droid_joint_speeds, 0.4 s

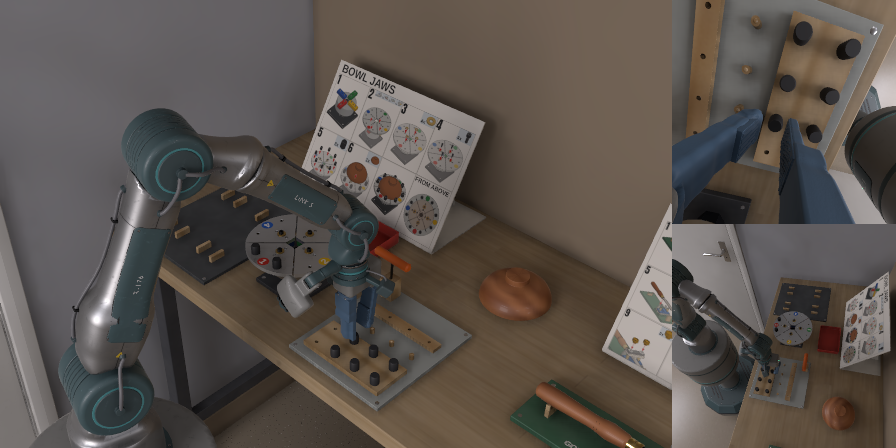R joints 57 16 117 0 47 -105, 280 -379 46, 0 0 -100, -75 66 -1, 25. Torso joints 75. Base. Camera -977 -443 1202, 81 6 -59, 6 -100 -1

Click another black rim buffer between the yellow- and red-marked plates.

[0.00, 0.08, 0.04, 0.00, -0.12, 0.00, 0.72, 0.000, 0.000, 0.000, 0.000]
